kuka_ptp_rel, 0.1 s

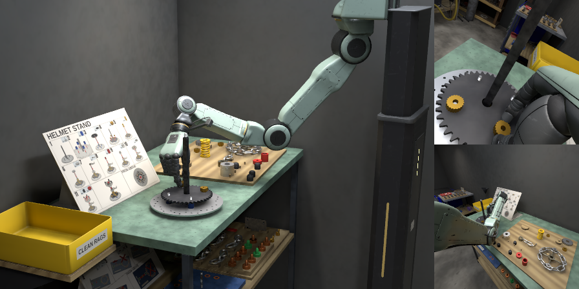R joints -36 35 80 38 -96 -43, 488 477 69, -18 3 -98, -5 100 4, 10, tips 21 36 148, 21 76 150, 8 54 75, -14 52 67. Torso joints 627. Camera -607 2163 763, 48 -84 -27, -87 -49 0

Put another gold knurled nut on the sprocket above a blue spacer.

PTP_REL {A1 -0.75, A2 -2.46, A3 4.30, A4 -3.73, A5 2.53, A6 7.64}
GRIP(0.0)
